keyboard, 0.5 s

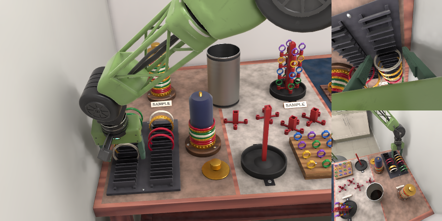R -167 622 711, 0 96 27, -100 0 0, 80. Base. Camera 1515, -6 57 82, 100 10 0

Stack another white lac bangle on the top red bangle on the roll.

> r1 x14
